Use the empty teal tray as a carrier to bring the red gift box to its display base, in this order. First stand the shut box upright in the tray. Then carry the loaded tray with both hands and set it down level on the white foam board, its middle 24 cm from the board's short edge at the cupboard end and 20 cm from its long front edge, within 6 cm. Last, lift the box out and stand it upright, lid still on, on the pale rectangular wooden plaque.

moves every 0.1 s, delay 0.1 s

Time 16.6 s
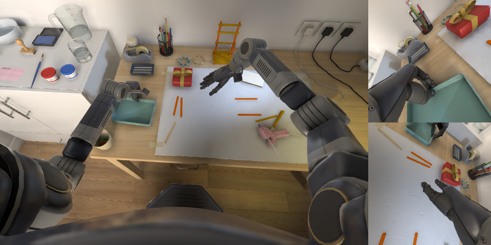C563 R545657371528596490411529535048t569588586i534645595m506656599r477648594l451622584e582593298 L442671370500600500494500400000t515461624i525450625m507448625r490457556l478458551e414621270

Lt500502500i500499500m500499500
L500497499t500502500i500497500m500497500
L500493499t500503500i500496500m501496500
L500486499t500507500i501486501m500491500r500501502l500501501
L501477499t500507500i500489500m500492500r500500503
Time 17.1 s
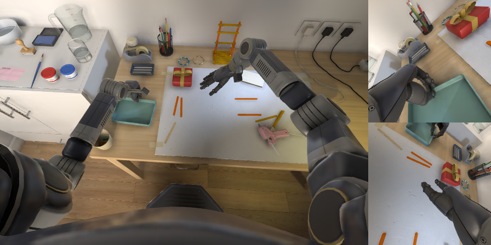C563 R545657371528596490411529535048t569588586i534645595m506656599r477648594l451622584e582593298 L442669370500600500494500400006t515466624i525446626m507444625r490457556l478458551e414620270

L503467500t500514500i500486500m499486500r500502505l500501503
L512466506t500519500i499483499m499481500r500501504l501502506
L526472515501500500500t500524500i499478500m499478500r500502506l501501504e498486529
L537481521t500526500i499474500m500475500
L542490524502500500500t500524499i499474499m500474500r500501503l500500502
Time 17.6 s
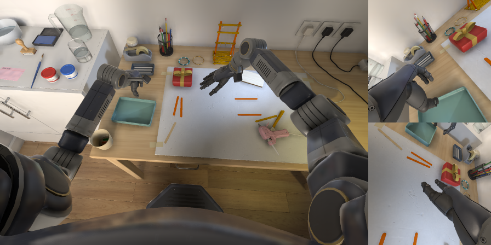C563 R545657371528596490411529535048t569588586i534645595m506656599r477648594l451622584e582593298 L450654375500600501494501400059t515491625i524417626m506417625r490459564l478460556e413615281

L544495525t500516498i499482498m500480499r500500502
L545496525502500500500t500508498m500490499
L545495525502501500500i500497499l500500501
L544495525503501500500e526481533
L544496524
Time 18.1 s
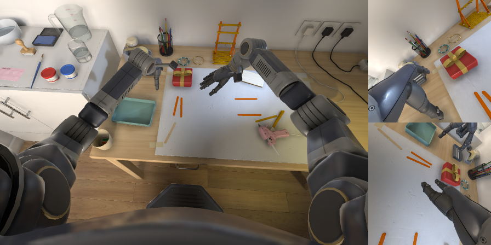C563 R545657370528596490411529535048t569588586i534645595m506656599r477648594l451622584e582593298 L474651389500600503494503400096t515512623i524394624m506394625r490460566l478460558e426607300

L543496524502500499500l501500501
L540499523502500499500
L534506519502500500500l501501501
L524512513502500500500
L511516505
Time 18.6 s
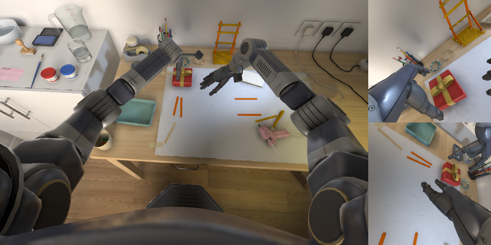C563 R545657370527596490411529535048t569588586i534645595m506656599r477648594l451622584e582593298 L496652401500600506493506400096t515512623i524394624m506394625r490460566l479461560e445598310

L502514500
L498507499
hold
hold
R500499499
